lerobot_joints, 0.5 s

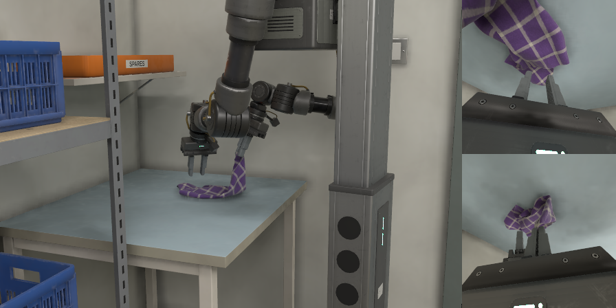R joints -16 5 -32 124 34 -84 -77, 328 -114 922, 32 22 -92, -92 31 -25, 2. L joints 14 -6 -41 77 -10 -74 15, 461 -53 856, 25 -18 -95, 61 79 1, 30. Torso joints 945. Base. Camera -532 1389 1236, 50 -85 -18, -86 -51 -1
{"right_j1.pos": -16.2, "right_j2.pos": 4.8, "right_j3.pos": -32.3, "right_j4.pos": 123.6, "right_j5.pos": 34.1, "right_j6.pos": -83.5, "right_j7.pos": -77.0, "right_grip.pos": 2, "left_j1.pos": 14.4, "left_j2.pos": -6.4, "left_j3.pos": -41.3, "left_j4.pos": 77.4, "left_j5.pos": -10.2, "left_j6.pos": -74.4, "left_j7.pos": 14.7, "left_grip.pos": 27, "t1.pos": 944.7, "forward.pos": 0.0, "left.pos": 0.0, "turn_left.pos": 0.0}

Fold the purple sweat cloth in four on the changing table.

{"right_j1.pos": -16.3, "right_j2.pos": 4.5, "right_j3.pos": -31.8, "right_j4.pos": 123.2, "right_j5.pos": 34.1, "right_j6.pos": -83.7, "right_j7.pos": -77.6, "right_grip.pos": 1, "left_j1.pos": 14.2, "left_j2.pos": -6.7, "left_j3.pos": -41.5, "left_j4.pos": 76.3, "left_j5.pos": -9.1, "left_j6.pos": -73.0, "left_j7.pos": 15.0, "left_grip.pos": 27, "t1.pos": 945.1, "forward.pos": 0.1, "left.pos": 0.0, "turn_left.pos": 0.0}
